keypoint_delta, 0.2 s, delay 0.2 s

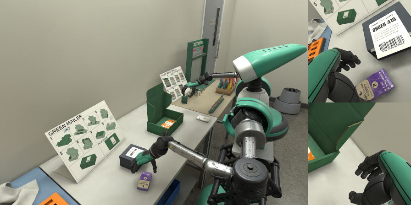R 267 575 1330, -25 97 5, -96 -26 13, 35, tips 15 22 125, 21 71 125, 4 72 125, -12 73 121, -27 74 109. L -50 677 645, 1 100 0, 97 -1 -22, 85, tips 15 3 124, 21 -97 125, 4 -97 125, -13 -97 121, -27 -96 107. Base. Camera 758, 0 43 90, 100 1 0

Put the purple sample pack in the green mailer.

R500500500496499501504501500t500500500i500500500m500500500l500500500 L501518501500501499500500499t500500500i500499499m500500500r500500500l500499499 B500500500
